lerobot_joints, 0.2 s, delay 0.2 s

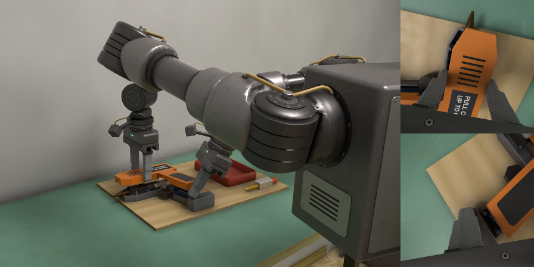R joints 90 -11 -97 79 -54 -3 -82, 485 208 60, 7 48 -88, 99 -15 0, 0. L joints 104 24 -124 68 -69 23 57, 632 298 69, -2 -1 -100, 98 20 -2, 54. Torso joints 660. Base. Camera -499 655 548, 87 -40 -30, -41 -91 3
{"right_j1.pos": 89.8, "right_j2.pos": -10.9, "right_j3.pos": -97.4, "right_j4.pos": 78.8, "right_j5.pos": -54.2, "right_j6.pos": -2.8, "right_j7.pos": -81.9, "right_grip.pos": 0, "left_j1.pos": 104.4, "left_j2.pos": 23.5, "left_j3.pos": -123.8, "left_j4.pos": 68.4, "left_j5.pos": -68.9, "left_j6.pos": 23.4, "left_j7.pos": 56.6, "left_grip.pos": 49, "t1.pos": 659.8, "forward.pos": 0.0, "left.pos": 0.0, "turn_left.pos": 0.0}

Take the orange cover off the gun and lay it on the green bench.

{"right_j1.pos": 91.5, "right_j2.pos": -3.6, "right_j3.pos": -96.7, "right_j4.pos": 87.9, "right_j5.pos": -54.7, "right_j6.pos": -4.2, "right_j7.pos": -83.3, "right_grip.pos": 0, "left_j1.pos": 108.1, "left_j2.pos": 35.2, "left_j3.pos": -127.1, "left_j4.pos": 77.3, "left_j5.pos": -66.6, "left_j6.pos": 20.3, "left_j7.pos": 52.0, "left_grip.pos": 40, "t1.pos": 660.7, "forward.pos": 0.0, "left.pos": 0.0, "turn_left.pos": 0.0}
